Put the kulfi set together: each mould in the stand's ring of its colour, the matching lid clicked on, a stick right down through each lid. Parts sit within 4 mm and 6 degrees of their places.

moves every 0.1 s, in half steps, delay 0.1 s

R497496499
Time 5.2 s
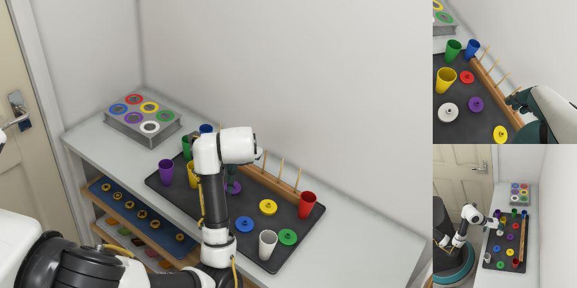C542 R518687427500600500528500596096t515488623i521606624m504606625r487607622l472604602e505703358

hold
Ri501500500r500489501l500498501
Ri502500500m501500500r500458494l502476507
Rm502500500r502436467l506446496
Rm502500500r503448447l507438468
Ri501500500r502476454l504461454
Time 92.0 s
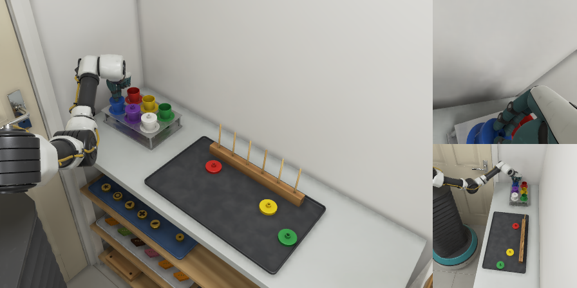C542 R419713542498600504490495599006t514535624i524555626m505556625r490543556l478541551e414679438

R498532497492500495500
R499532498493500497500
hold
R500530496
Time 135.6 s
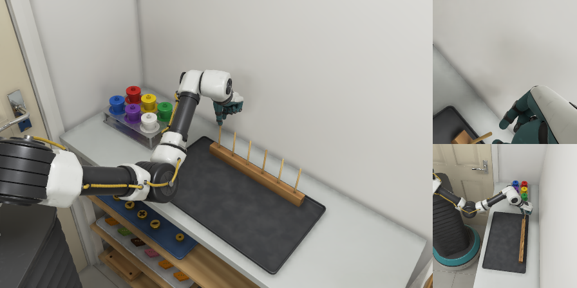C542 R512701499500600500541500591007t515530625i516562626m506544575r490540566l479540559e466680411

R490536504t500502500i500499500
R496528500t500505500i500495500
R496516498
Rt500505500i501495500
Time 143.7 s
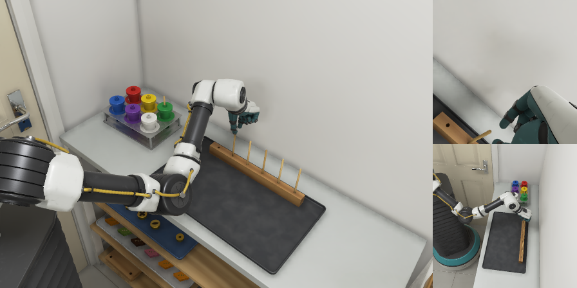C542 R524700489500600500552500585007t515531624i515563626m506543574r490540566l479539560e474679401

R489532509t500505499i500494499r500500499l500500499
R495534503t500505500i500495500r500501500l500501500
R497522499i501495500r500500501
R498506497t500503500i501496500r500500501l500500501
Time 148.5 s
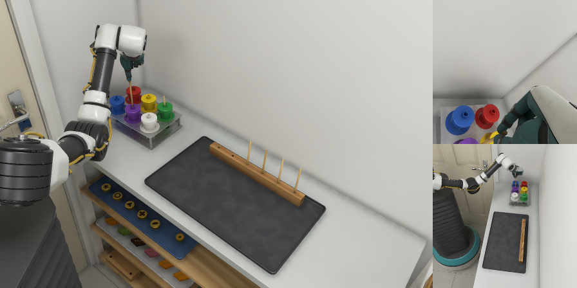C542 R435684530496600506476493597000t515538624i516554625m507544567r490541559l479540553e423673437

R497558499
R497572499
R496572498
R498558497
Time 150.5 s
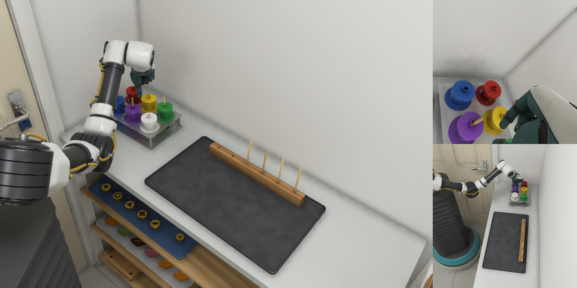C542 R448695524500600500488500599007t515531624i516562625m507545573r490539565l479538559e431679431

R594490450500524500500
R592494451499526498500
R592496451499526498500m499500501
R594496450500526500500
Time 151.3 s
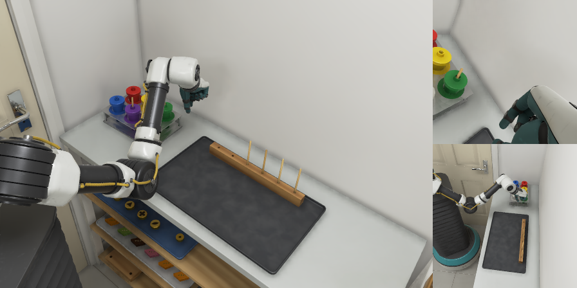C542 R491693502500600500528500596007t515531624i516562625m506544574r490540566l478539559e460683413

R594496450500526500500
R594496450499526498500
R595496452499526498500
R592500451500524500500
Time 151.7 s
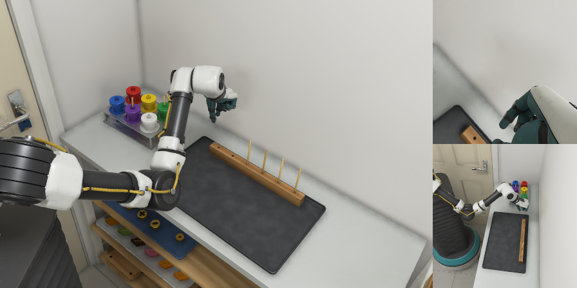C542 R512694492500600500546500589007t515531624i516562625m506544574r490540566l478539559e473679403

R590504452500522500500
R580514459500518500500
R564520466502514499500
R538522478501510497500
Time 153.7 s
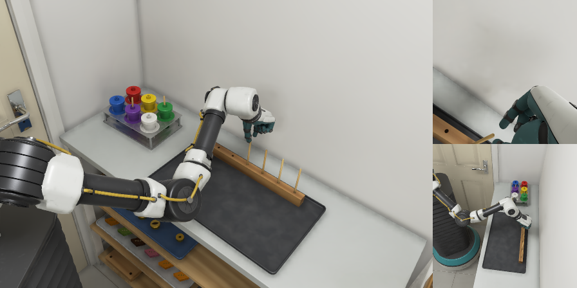C542 R534704481500600500562500578007t515531624i516562625m506544574r490540566l478539559e479677395

R494530499t500504500i500498500m501500500r500499500
R496516498t500505500i500497500r500500501
R497504499i500498501m500500501r500500501
Rt500504500i500497500
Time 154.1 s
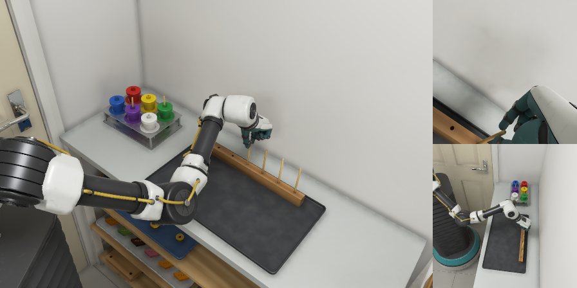C542 R534709481500600500562500578000t515537624i516559625m507544574r490540566l478539560e478678394

Rt500504500i500496500
Rt500504500i501495500
Ri500497500
R498494497t500504498i500496498m500500499r500500499
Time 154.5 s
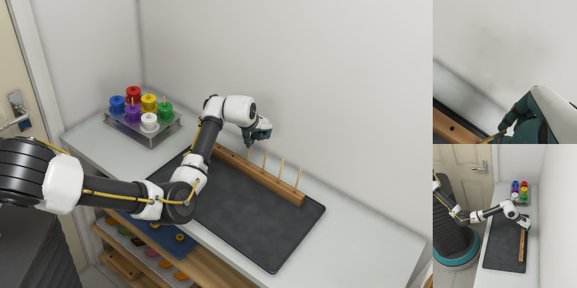C542 R534709481500600500562500578000t515539625i516557626m506544575r490540567l478539560e478678394

R498474497t501508497i501493497m500500497r500500497l501500497
R496450498
R493420500500498500500t501509497i502492497m500500497r500500497
R488400503500492500500m500500497r500500497l501500498
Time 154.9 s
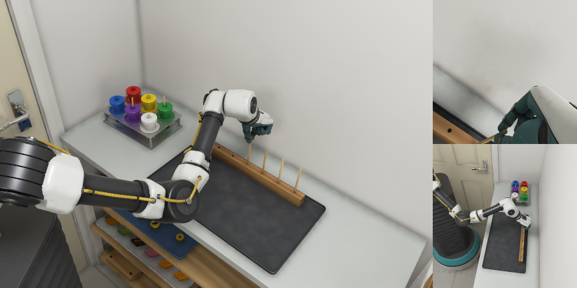C542 R533699481500600500562500578000t515540624i516556625m506544572r490540564l479539557e480675395

R467398511500488500500t501507498i501494498m500500497r500500497l500500498
R445408521500484500500t501505499i500496499m500500497r500500497l500500498
R423428532500480500500m500500497l500501498
R412448537500480500500m500500497r500501498
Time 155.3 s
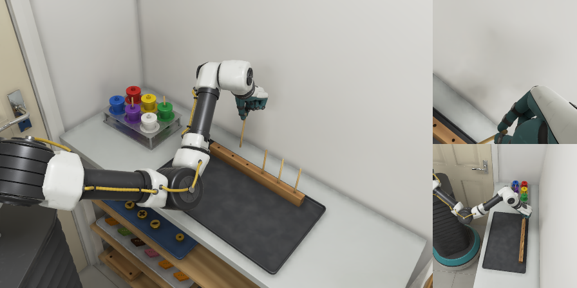C542 R523680486500600500552500585000t515540624i516556625m506544568r490540560l479540554e479672403

R403468541500480500500
R396478542500478500500r500502499
R398488541500478500500
R397494544500478500500
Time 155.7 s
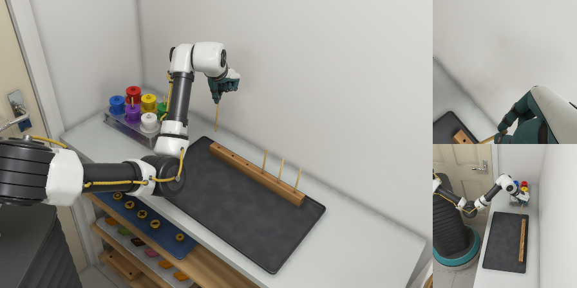C542 R501675495500600501538499593000t515540624i516556625m506544566r490541559l479541554e468675414

R397498544498476501500
R399496543500476500500
R398496541500478500500
R396496542500480500500
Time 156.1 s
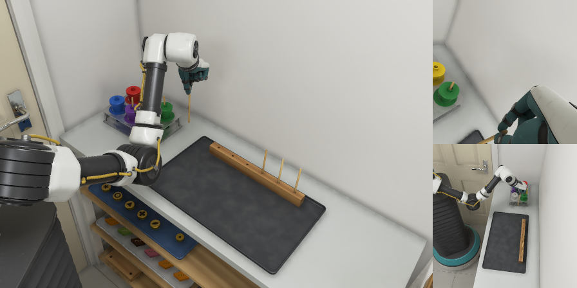C542 R479676506500600500521500598000t515540624i516556625m506544566r490542559l479541554e452677425

R396498542500480500500
R399500543500480500500
R410502538500484500500
R422504530500488500500
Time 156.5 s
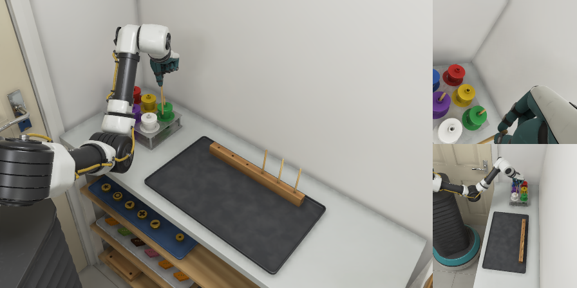C542 R458676515500600500507500600000t515540624i516556625m506544566r490542559l479541554e435676433

R445508521501492502500
R469508510503494501500
R488506503
R496500500500500500500
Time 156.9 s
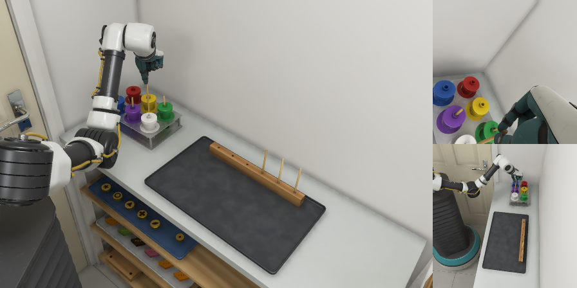C542 R450678519500600501502499600000t515540624i516556625m506544566r490542559l479541554e429676434

hold
hold
R497506495506500501500
R497516492510500501500
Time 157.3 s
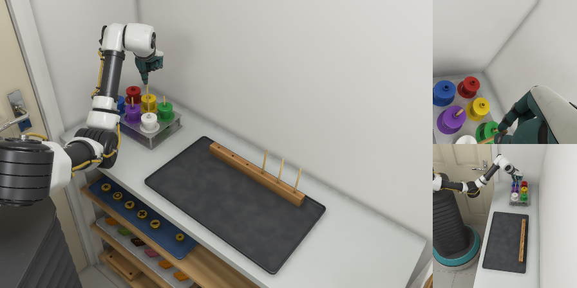C542 R450679519499600502503498600000t515540624i516556625m506544566r490542559l479541554e429677433

R498516494
R498510497503500501500
R497508499
R497508499
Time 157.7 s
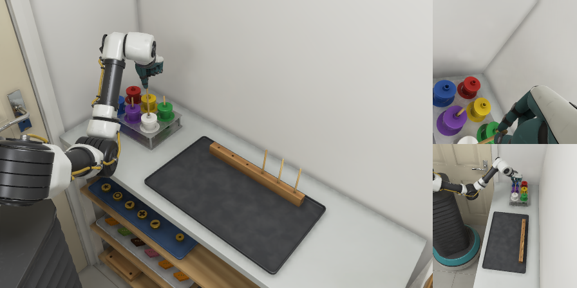C542 R450683518499600505503495600000t515540624i516556625m506544566r490542559l479541554e429680431

hold
hold
hold
R498516497
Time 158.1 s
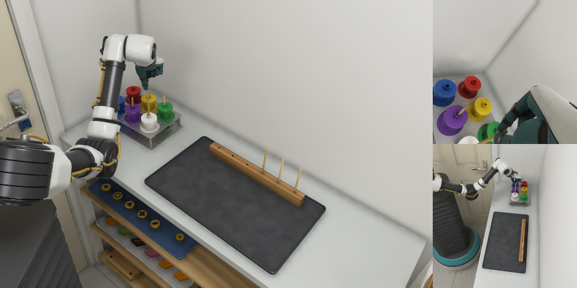C542 R450684518499600505503495600000t515540624i516556625m506544566r490542559l479541554e429681430

R498536497
R497558499
R497572499
R496570498
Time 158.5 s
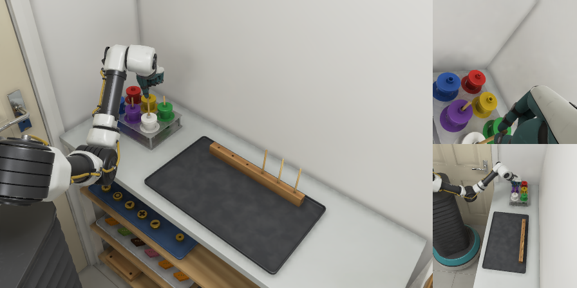C542 R450696518499600505503496600000t515540624i516556625m506544566r490542559l479541554e428686426

R498556497t502505498m500500501
R498542497
R499528498t501503499i500496499
R497514499t500501500i500499500m500500499
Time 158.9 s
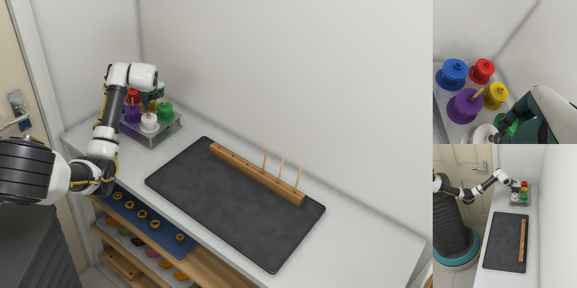C542 R450707518499600505503495600000t516540624i516557625m506544567r490542559l479541554e428689422

Rt499499500i500501500m500500499
Rt499497500i500503500
Rt499495500i499505500
Rt499491500i499507500m500500502r500499503l500500502
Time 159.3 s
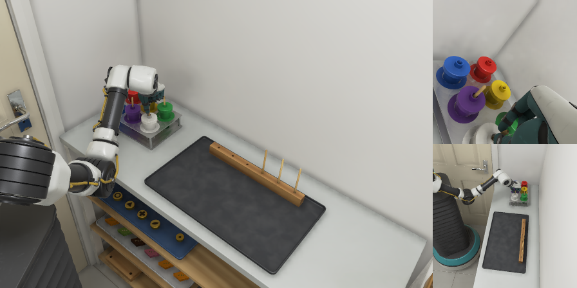C542 R450707518499600505503495600000t515538624i516559626m506544566r490542559l479541554e428689422

Rt500493500i500504500m500501504r500499505
Ri500502500
R499480498497500499500m500500502r500499504l500500502
R499460498496500498500m500500502r500500502
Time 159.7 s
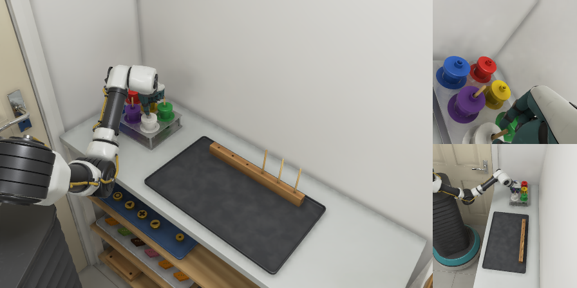C542 R450706518499600504503496600008t515531624i516563626m506545570r490540564l479541556e428689423

R517444489494506499500m500500502r500500502
R543442475494512499500m500500502l500500502
R570452465496516498500m500500502
R585470455497518499500
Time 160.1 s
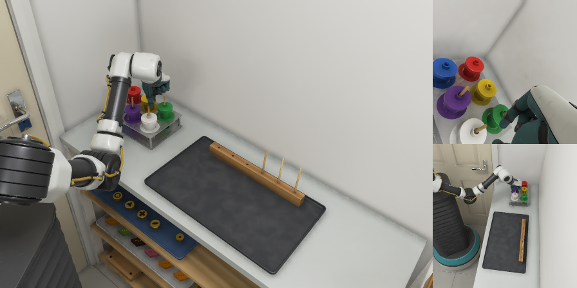C542 R459695514501600501510499599008t515531624i516563626m506545572r490540566l478540558e434686424

R590482452498520501500m500499501l501499501
R589488453500520500500m500499501
R589492453500522500500
R587496454500522500500m500500501
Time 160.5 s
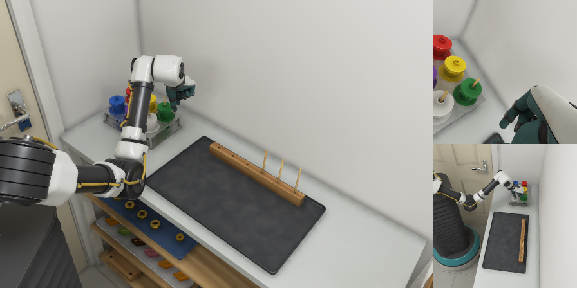C542 R480693503500600500526500597008t515531624i516563626m506544574r490540566l479540559e450686417

R589494453500522500500m500500501
R590496452500524500500
R589496453500524500500
R589496453499522498500
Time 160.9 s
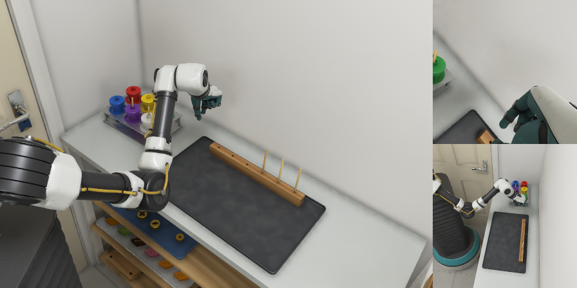C542 R500693493499600500543500590008t515531624i516563626m506544574r490540566l479540559e466684406

R589496453499522498500
R590496452502524499500
R590496452502524499500
R590496452500522500500
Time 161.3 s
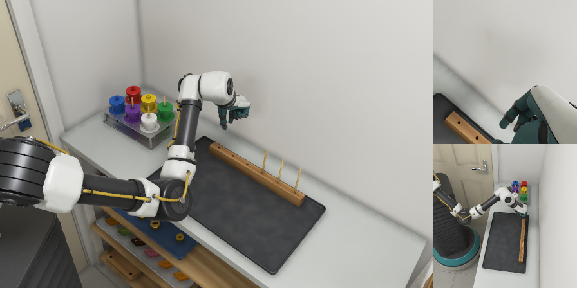C542 R521693483500600500558500581008t515531624i516563626m506544574r490540566l479540559e478678395

R589500453500520500500
R587504454499518498500
R577512461499516498500
R562520468502514499500
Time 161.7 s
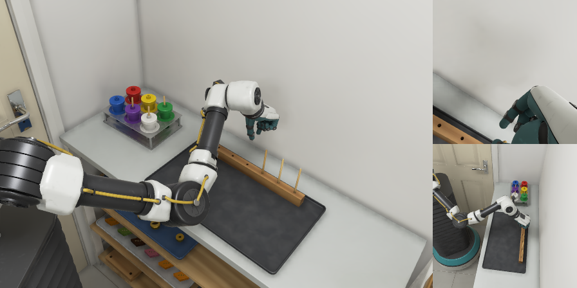C542 R540695473500600500569501573008t515531624i516563626m506544574r490540566l479540559e486672389

R540522477502510499500
R519518488
R504510495499502498500
hold
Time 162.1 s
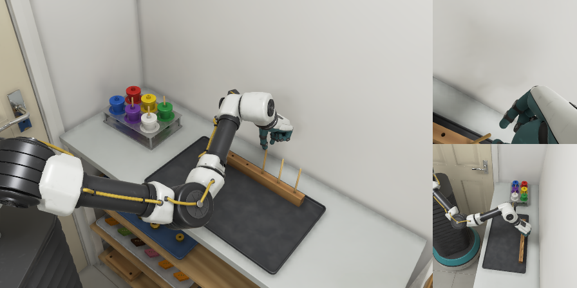C542 R546700470500600500572500569008t515531624i516563626m506544574r490540566l479540559e486671387

hold
hold
R494514502
R493532504i500499500
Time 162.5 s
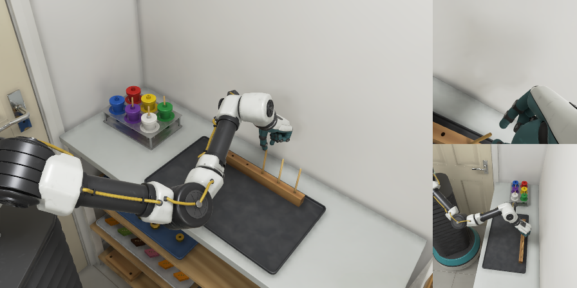C542 R546701470500600500572500569008t515531624i516563626m506544574r490540566l479540559e486672387

R495536503t500505499i500494499m500500499r500500499
R497528502t500504500i500495500m499500500r499500500
R497516499t500504500i500495500
Rt500503500i501496500
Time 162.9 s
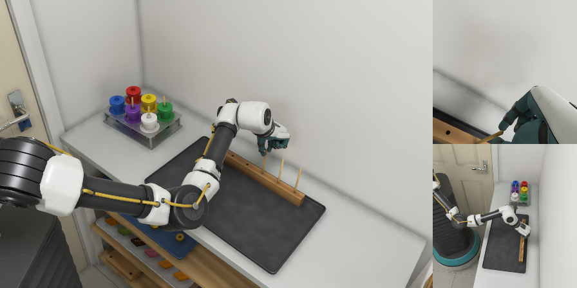C542 R546708471500600500572500569002t515534624i516558626m506544574r490540566l479539559e484675388

R496498498t500503500i501495500
Rt500503500i501495500m501500500
Rt499503500i500495500
Rt500502499i500497498
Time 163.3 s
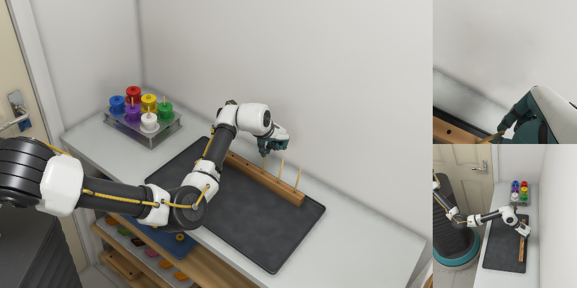C542 R545708471500600500572500569000t515536624i516555626m506544574r490540566l479539559e484675388

Rt500503499i500497498m500500499r500500499
Rt500501499i500500499r500500499
Rt500499500i500502501m499500500r500500501
Rt501496500i500504501m500500501r500500501
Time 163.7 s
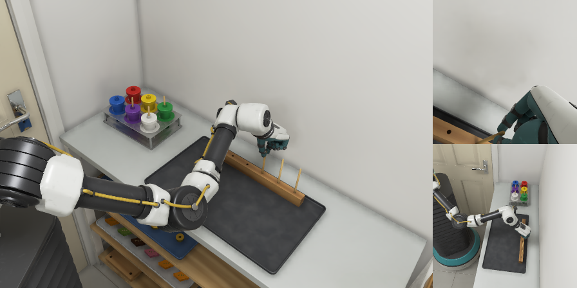C542 R546709471500600500572500569000t515536624i516555626m506544574r490540566l479539559e484675388

Rt501494500i500505500
Rt500495500i499507499
Rt500498500
hold
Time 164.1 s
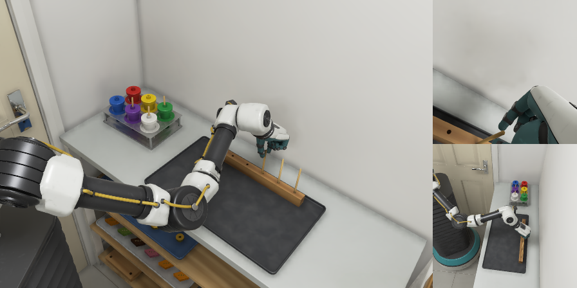C542 R546709471500600500572500569007t515531624i516562625m506544575r490540566l479539559e484675388

hold
R497496499
R496496500t499505500i500496500
hold
Rt500504500
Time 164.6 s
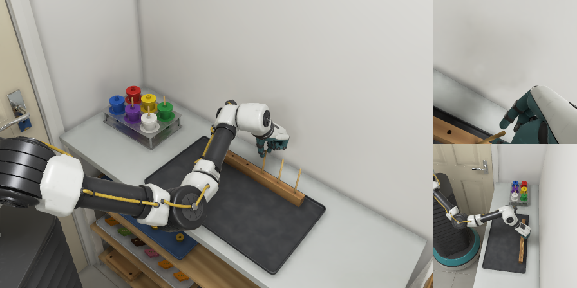C542 R545709471500600500572500569003t515534624i516560625m506544575r490540566l479539559e483675388

Rt500504500i500496500
Rt500504500i500496500
Ri500496500
Rt500504500i501495500
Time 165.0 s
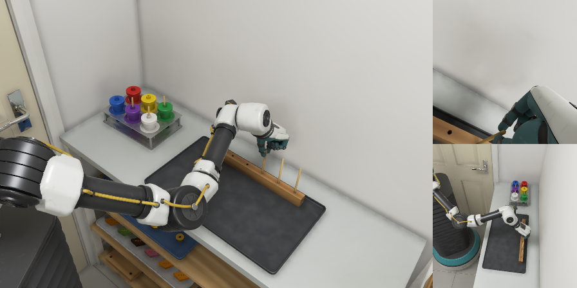C542 R545709471500600500572500569000t515538624i516557626m506544575r490540566l479539559e483675388

Rt500502499i500497499m500500499
Rt501506497i501493497m500500498r500500498l500500499
Rt502511496i502490496m500500497r500500497l500500497
Ri502490496m500500497
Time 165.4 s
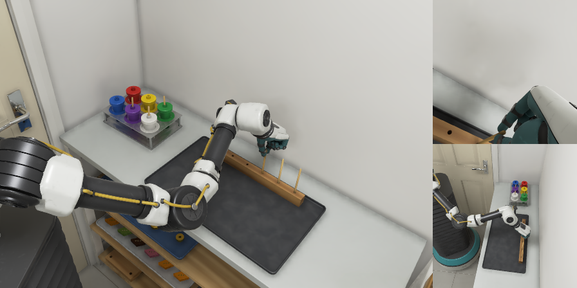C542 R545709471500600500572500569000t515538624i516555625m506544573r490540565l479539558e483675388

Rm500500497r500500497
Rt501510497m500500497r500500497l501501498
Rm500500497l501501498
Rm500500497r500500497l501501498
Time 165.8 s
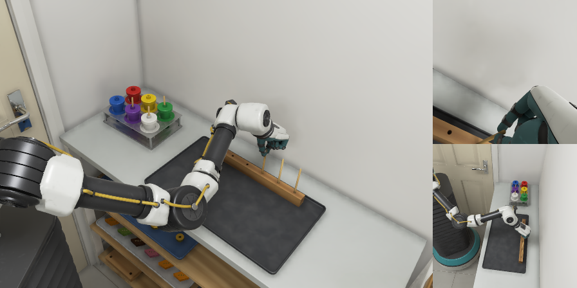C542 R545709471500600500572500569000t515539624i517555625m506544570r490540562l479540556e483675388

R497492499m500500497l500500498
R497472499m500500497r500501497l500500498
R496448498
R496420498500498500500m500500497r500501498l500501498
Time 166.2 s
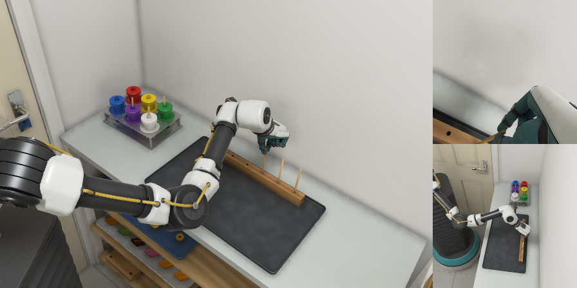C542 R545703471500600500572500569000t515539624i517555625m507544566r490540558l479541553e485673388

R494400502500492500500
R485394507500488500500
R474394514500484500500m500501499r500501499l500501499
R457404525500480500500
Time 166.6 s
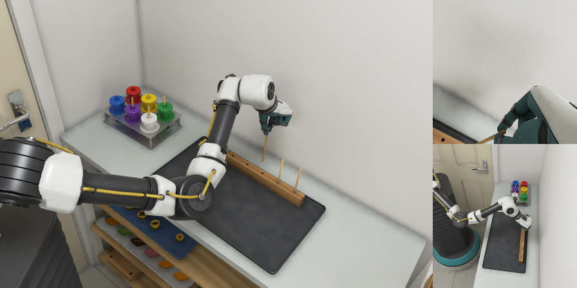C542 R543682473501600500566500575000t515539624i517555625m507544563r490541557l478542551e488666391

R442416535501480502500
R429438545500482500500r500501499
R423458551500484500500
R432476543500488500500
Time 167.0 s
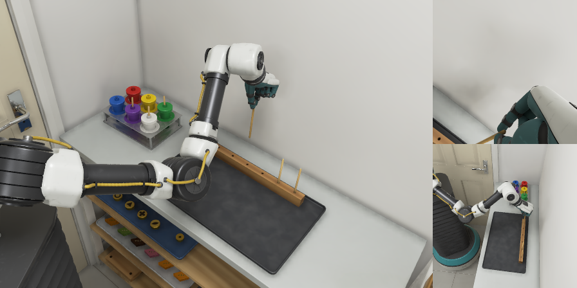C542 R529668483500600500555500584000t515539624i517555625m507545563r490542556l478542551e483665405

R448488530500490500500
R474494514
R490496504
R498496497
